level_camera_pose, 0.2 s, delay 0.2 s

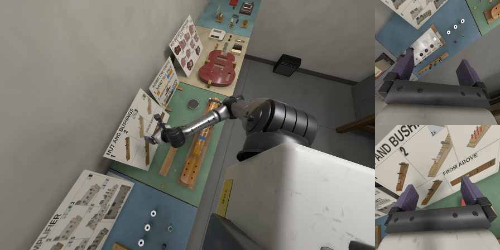R -183 669 262, -75 55 36, 54 20 82, 94. L -261 355 -362, -18 95 25, 93 8 36, 94. Base. Head -69 66. Camera 889, 0 91 41, 100 0 0
R454667315425555536554520582094 L435589160482595525593508536094 B500500500 E500500

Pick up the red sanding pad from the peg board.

R466675320441568544562502579094
